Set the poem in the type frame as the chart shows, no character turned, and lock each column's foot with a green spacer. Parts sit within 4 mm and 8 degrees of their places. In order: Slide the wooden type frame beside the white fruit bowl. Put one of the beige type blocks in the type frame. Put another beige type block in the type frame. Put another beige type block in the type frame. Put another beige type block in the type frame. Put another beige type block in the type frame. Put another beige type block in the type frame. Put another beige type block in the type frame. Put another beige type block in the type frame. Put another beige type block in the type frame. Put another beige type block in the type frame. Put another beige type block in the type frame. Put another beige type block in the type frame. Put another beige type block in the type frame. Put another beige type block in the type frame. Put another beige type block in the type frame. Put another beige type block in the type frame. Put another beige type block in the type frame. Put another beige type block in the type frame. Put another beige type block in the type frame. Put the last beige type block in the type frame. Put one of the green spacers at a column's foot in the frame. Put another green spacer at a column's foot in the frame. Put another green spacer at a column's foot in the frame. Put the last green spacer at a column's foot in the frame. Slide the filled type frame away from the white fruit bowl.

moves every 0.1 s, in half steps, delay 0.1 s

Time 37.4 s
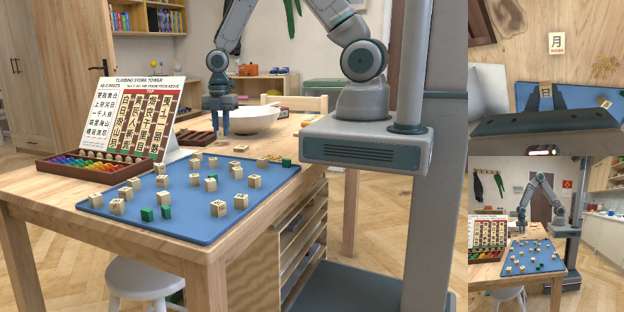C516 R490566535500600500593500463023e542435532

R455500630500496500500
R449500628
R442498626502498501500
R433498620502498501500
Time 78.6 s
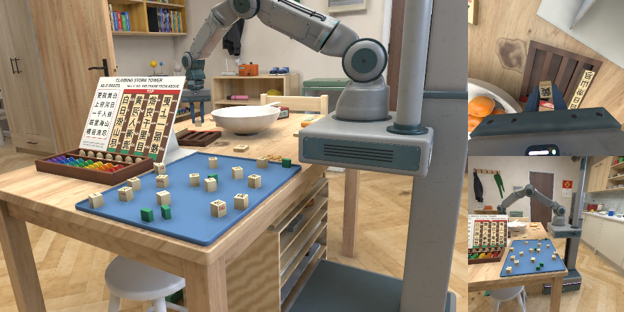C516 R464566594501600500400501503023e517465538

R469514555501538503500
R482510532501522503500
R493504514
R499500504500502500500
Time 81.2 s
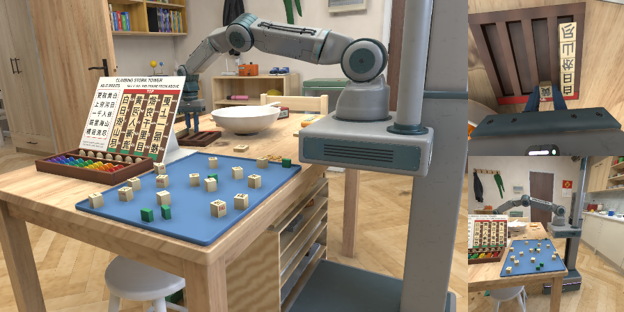C516 R458578608500600500405500532023e513486549

hold
R500500500
R501492498
R500472500
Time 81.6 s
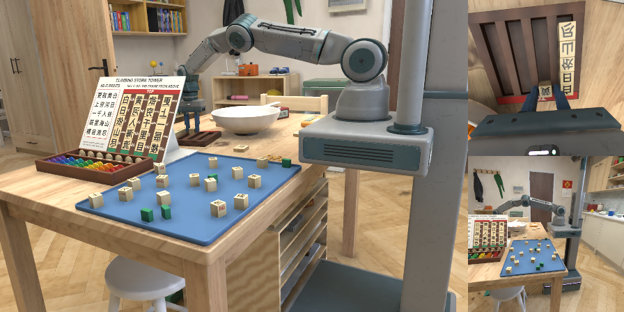C516 R457578608500600500405500532031e513486549

R504456495
R513452481500498500500
R525464460500494500507
R541480438500490500500
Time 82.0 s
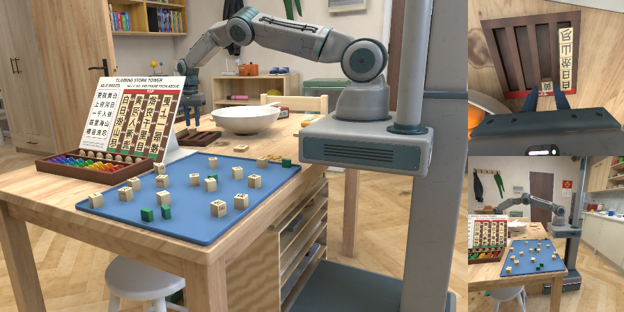C516 R459570606500600500405500531031e515476544

R552494417500486500500
R560498398500484500500
R564498387500482500500
R564500383499482497500
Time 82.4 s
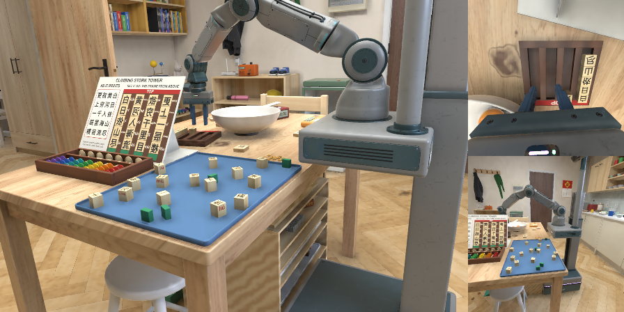C516 R470568587499600500402499521038e519457531

R561500379499482497500
R557502378499482497500
R552500379500482500500
R549500377500482500500
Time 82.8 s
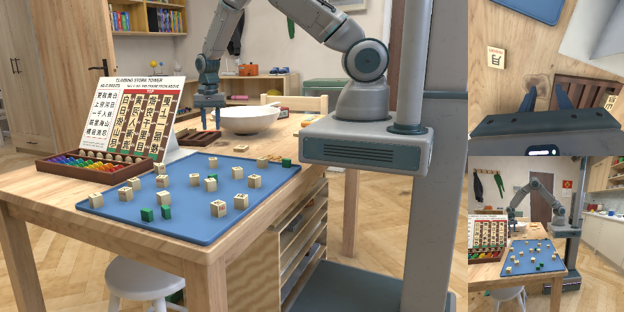C516 R482568566500600500400500510038e525447521

R546500374499482497500
R542500373499482497500
R537500373498480499500
R534500372500482500500
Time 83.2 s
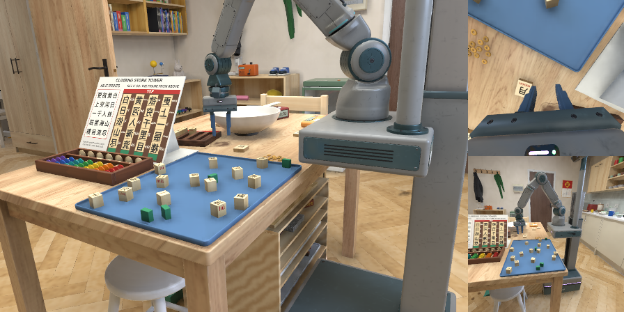C516 R492568539500600500400500497038e532438509

R532500371500482500500
R527500367500482500500
R524500368498482499500
R520502369498482499500
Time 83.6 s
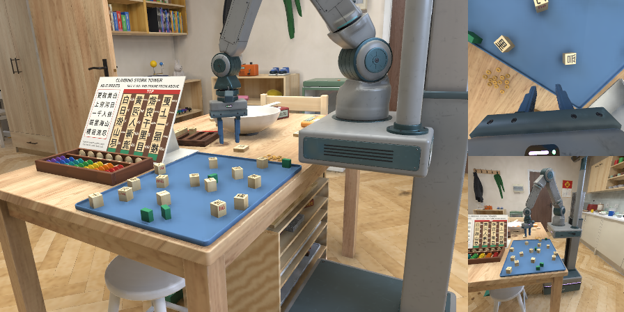C516 R499568513500600501401500483038e539433496

R517506372498482499500
R513510381500484500500
R508514401500486500500
R504516429500490500500
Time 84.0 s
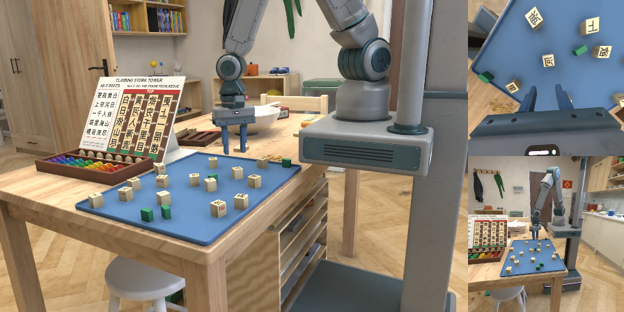C516 R503570484500600501405500470038e543433479

R503514456498494499500
R501508479
hold
hold
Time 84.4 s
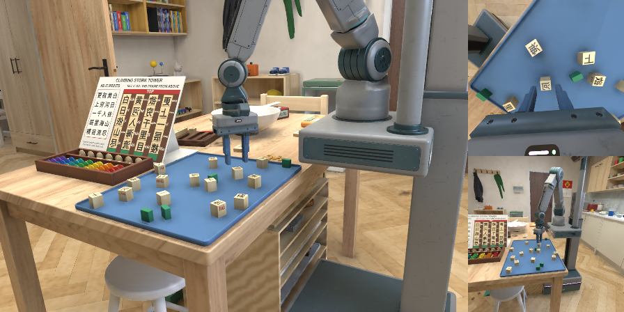C516 R503572476500600500406500466038e543435476

hold
hold
R501516503
R501532504
R501538504
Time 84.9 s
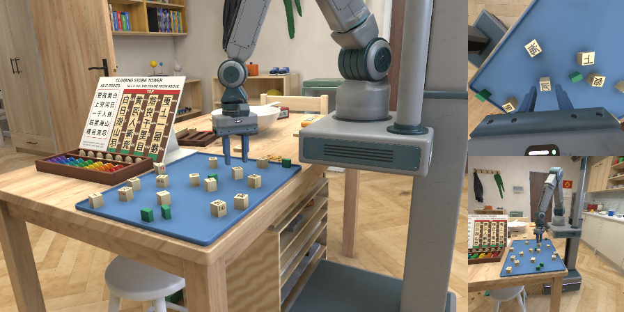C516 R503573476500600500406500466038e542435476

R501530503
R502516501
hold
R500500500
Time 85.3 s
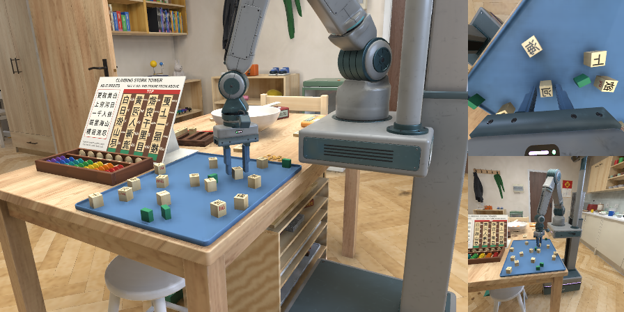C516 R504579476500600500406500466038e537439476

hold
hold
R500500500500500500478
hold
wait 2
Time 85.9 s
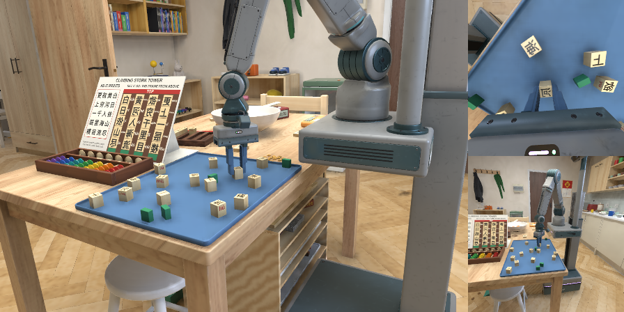C516 R503579476500600500406500466023e537439476

R500488500
R500468500
R501452504500498500490
R500446511500494500500
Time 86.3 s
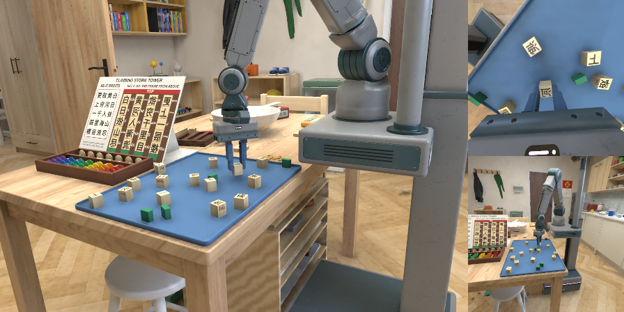C516 R503574476500600500406500465023e541436477

R497452526500486500500
R496464547500476500500
R493478572501464498500e503484546
R490490598503450499500
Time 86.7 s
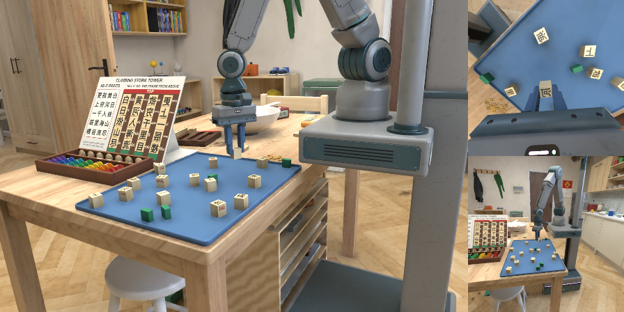C516 R503566483500600499411500454023e546431481

R483498617502440501500
R479500629500434500500
R475500633501430498500
R473500633503428499500
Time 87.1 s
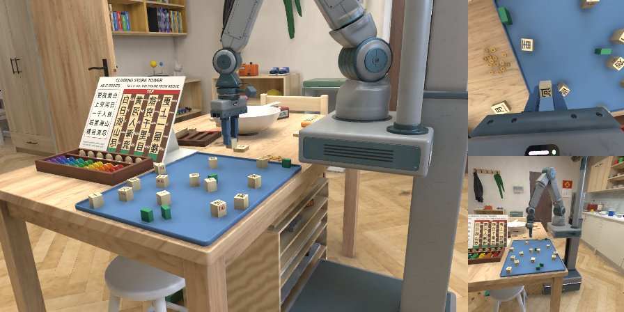C516 R499566508500600499440500420023e542430497

R467500633502430501500
R461500631502430501500
R457500629502430501500
R454500626502428501500
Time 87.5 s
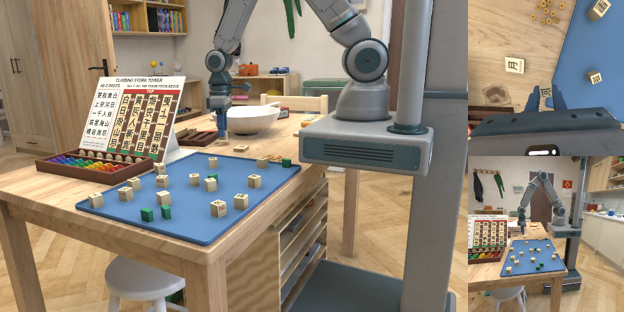C516 R491566535500600500487500401023e538434517

R452500625500428500500
R446500625500430500500
R442500624502430501500
R439500621502430501500
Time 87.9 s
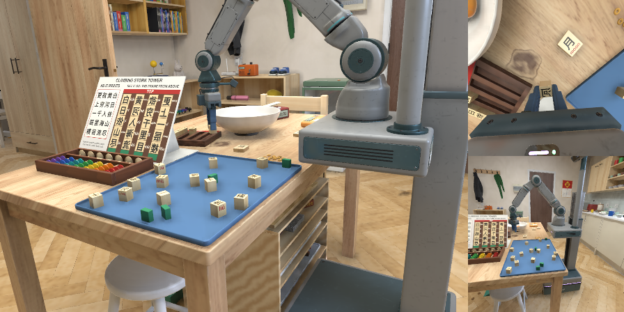C516 R479566564500600500543500410023e535444541

R436500617502428501500e482566574
R431502615502428501500
R431504607502432501500
R437508596502440501500
